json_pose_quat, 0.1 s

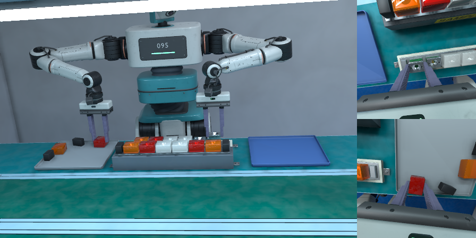R 297 -280 32, 0 0 -100, -14 -99 0, 45. L 359 201 58, 0 0 -100, -5 -100 0, 45. Base. Camera 1877 176 659, -94 -7 -33, -5 100 -7
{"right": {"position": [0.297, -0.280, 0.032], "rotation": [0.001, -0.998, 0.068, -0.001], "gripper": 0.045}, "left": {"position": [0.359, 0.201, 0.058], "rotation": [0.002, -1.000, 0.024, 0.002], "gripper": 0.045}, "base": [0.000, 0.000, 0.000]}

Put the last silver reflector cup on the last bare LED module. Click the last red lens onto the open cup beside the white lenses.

{"right": {"gripper": 0.035}, "left": {"position": [0.359, 0.201, 0.052], "gripper": 0.035}}
